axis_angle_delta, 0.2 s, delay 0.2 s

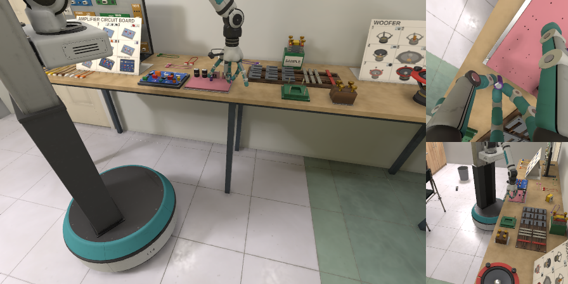R 629 -220 842, 0 0 -100, 96 28 0, 12, tips 0 -15 147, 99 -32 140, 9 12 146, -7 10 145, -99 -32 140. Base. Camera -81 -889 1239, 52 58 -63, 74 -67 -1

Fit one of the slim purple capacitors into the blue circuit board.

position: -1.9 2.5 3.1; rotation: 0.00 0.00 1.00 8.0; gripper: 0.0; thumb: 0.0 0.3 -0.2; index: 0.0 0.0 0.0; middle: -0.2 -0.4 -0.2; ring: 0.0 -0.1 0.0; little: 0.1 0.0 0.1
